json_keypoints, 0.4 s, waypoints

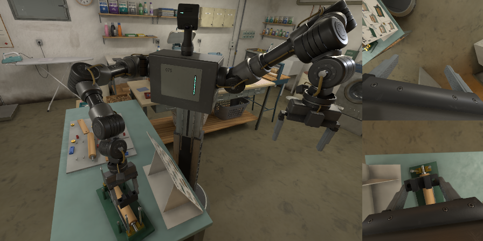R 605 -29 1053, 17 26 -95, 85 -53 0, 71. L 427 485 1357, 0 0 -100, 0 100 0, 110. Base. Camera 946 292 1668, -81 -28 -52, -35 94 5
{"right": {"points": [585.0, -60.5, 1167.4, 566.0, -4.8, 1053.3, 643.7, -52.8, 1053.5]}, "left": {"points": [426.8, 485.2, 1477.1, 426.8, 550.2, 1357.1, 426.8, 420.2, 1357.1]}, "base": [0.0, 0.0, 0.000]}

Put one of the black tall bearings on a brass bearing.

{"right": {"points": [600.7, -34.6, 1156.7, 587.3, 17.7, 1042.6, 653.8, -23.4, 1042.8]}, "left": {"points": [426.9, 485.8, 1476.8, 426.9, 550.7, 1356.8, 426.9, 420.7, 1356.9]}, "base": [0.1, 0.0, 0.000]}
